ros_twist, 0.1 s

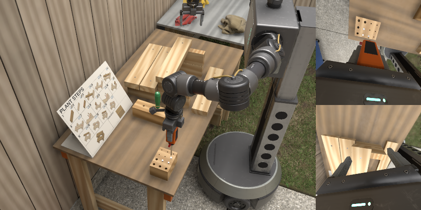R 430 -288 313, 0 0 -100, -97 -22 0, 106. L 423 519 244, 0 0 -100, -25 -97 0, 42. Base. Camera 321 1453 1338, 12 -70 -70, -98 -17 0

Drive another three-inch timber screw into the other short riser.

right_twist: {linear: {x: 0.000, y: 0.000, z: 0.000}, angular: {x: 0.00, y: 0.00, z: 0.00}}
right_gripper: {position: 0.106}
left_twist: {linear: {x: -0.003, y: 0.000, z: -0.026}, angular: {x: 0.00, y: 0.00, z: 0.00}}
left_gripper: {position: 0.026}
cmd_vel: {linear: {x: 0.000, y: 0.000}, angular: {z: 0.00}}
